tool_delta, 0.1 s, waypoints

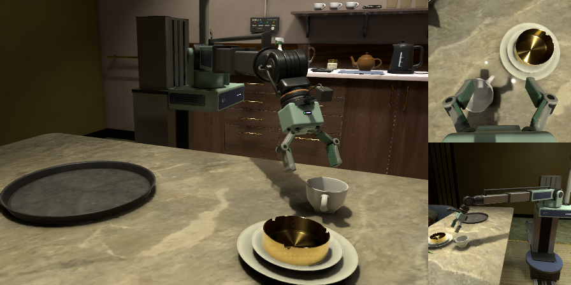R 200 233 658, 19 84 -50, -93 0 -36, 96. Base. Camera 348, 0 26 96, 100 -1 0

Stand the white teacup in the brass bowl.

R468442484498500504500 B500500500
